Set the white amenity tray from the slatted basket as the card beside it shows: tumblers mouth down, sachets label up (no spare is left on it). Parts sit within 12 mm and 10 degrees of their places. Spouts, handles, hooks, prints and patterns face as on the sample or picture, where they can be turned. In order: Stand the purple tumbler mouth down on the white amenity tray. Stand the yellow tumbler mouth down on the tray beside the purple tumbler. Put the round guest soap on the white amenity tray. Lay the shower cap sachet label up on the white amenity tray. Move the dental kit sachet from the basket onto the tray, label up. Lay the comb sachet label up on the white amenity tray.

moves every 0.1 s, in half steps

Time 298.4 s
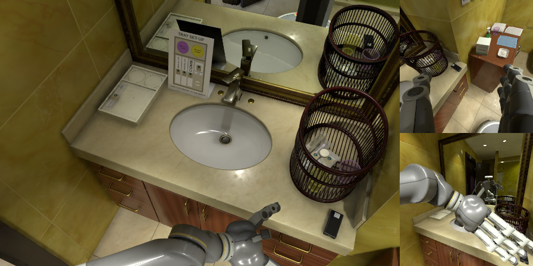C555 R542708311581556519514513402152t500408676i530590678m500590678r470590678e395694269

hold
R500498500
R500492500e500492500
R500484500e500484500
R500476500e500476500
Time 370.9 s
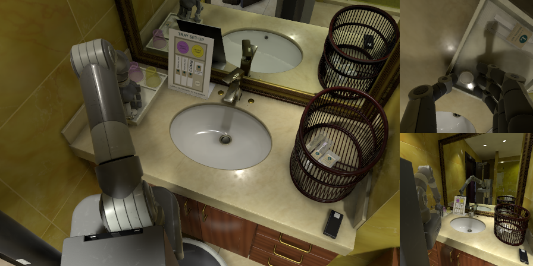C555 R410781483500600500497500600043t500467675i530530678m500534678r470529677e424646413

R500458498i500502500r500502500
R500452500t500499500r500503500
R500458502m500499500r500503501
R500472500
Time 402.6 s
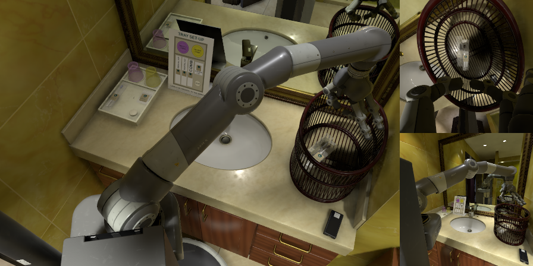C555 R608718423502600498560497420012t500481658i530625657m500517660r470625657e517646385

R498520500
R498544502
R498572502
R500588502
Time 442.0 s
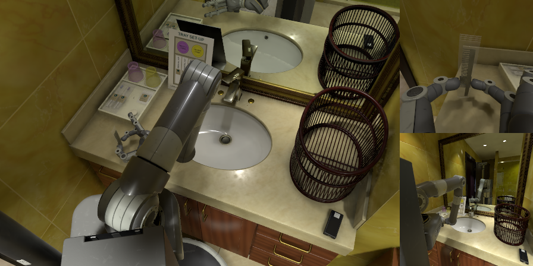C555 R407775434405517525526499597021t500475658i530622659m500520660r470622659e494667412

R529512492i500503497m500504500r500503498
R529516492i500504496
R526518494m500502500
R524518494
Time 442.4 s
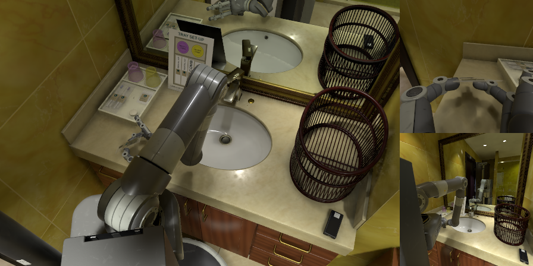C555 R413779433405517525526500597026t500474658i530622660m500524660r470625657e497670410

R522518496
R518516495
R512514497
R510510499
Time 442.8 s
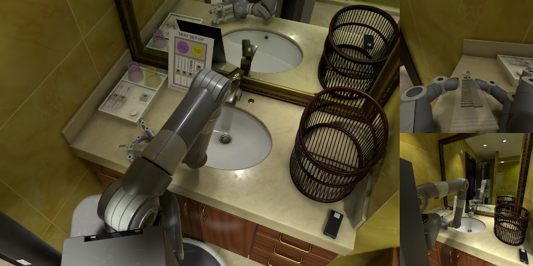C555 R417782432405517525526499597027t500474658i530622660m500524660r470625657e500673410

R508508497
Rt500496501m500504500
R502502500t500493501m500507500
Rt500493500
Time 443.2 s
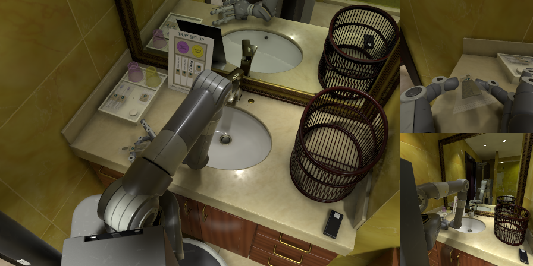C555 R418783432405517525526499597033t500471658i530622660m500527660r470625657e500674409

hold
hold
Rt500499500
hold
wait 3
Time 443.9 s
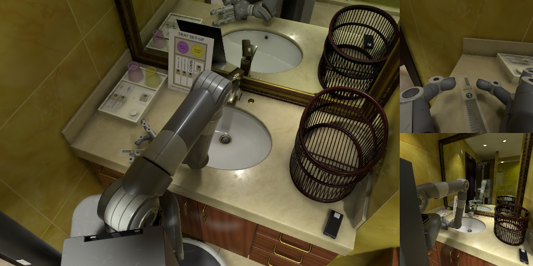C555 R418783432405517525526500597041t500467658i530622660m500531660r470625657e500674409

R500496500497500492500
R502492500495500482500
R502490498494500474500
R502488498494502468500
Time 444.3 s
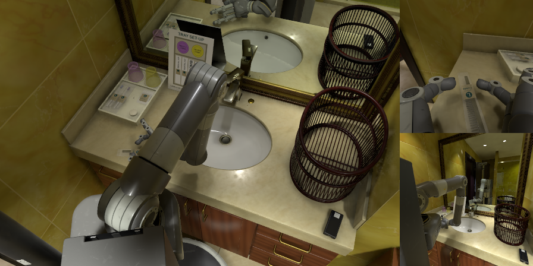C555 R419782432407529525526500597041t500467658i530622660m500531660r470625657e495665410

R504486498491502465500
R502484500491500463500i500503497
R502486500491500463500i500504496
R502488500491500463500
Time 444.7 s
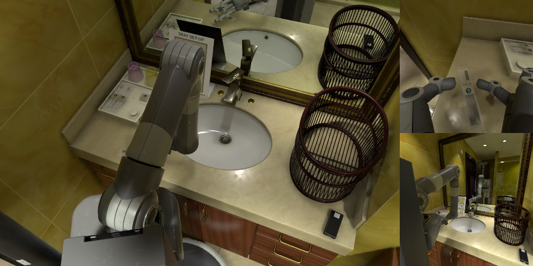C555 R420780431419554523526499596041t500467658i530621660m500531660r470625657e480644409

R502492500491502463500
R500494500489502463500
R500498498489500463500
R500502500491498463500
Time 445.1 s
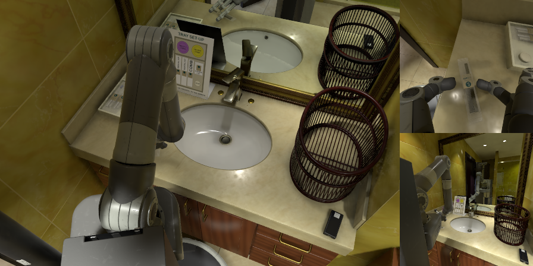C555 R421779431437576519527498596041t500467658i530621660m500531660r470625657e462629405

R500506500491500463500
R500510500491500463500
R498510500489498463500
R500512500489498463500
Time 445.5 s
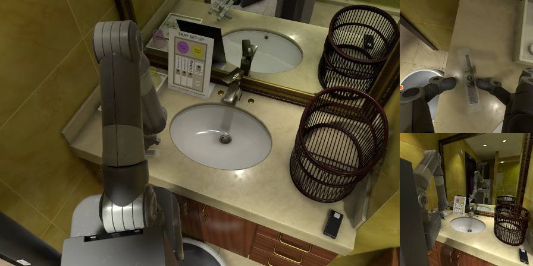C555 R421782431460591512526498597041t500467658i530621660m500531660r470625657e446622401

R500512502491500465500
R498512500494500466500
R498510500494500468500
R498510500492498471500
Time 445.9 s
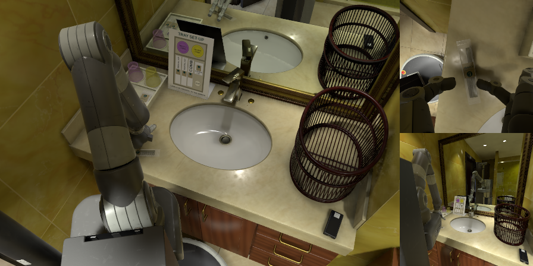C555 R422784431483598507526497596041t500467658i530621660m500531660r470625657e427621397

R498510500492498472500e386524474
R498510500494500476500
R502506500497498484500
R500504500499496492500
